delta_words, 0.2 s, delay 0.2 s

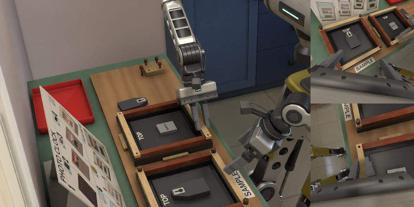R 68 891 1222, 12 90 -42, -96 -1 -29, 16. L 137 812 986, -59 77 26, 41 0 91, 110. Base. Camera 955, -4 55 83, 100 8 0

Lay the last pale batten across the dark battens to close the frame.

R left 2 down 5 away 1 tipnear 1 tipright 1 close 16 L right 0 B500500500
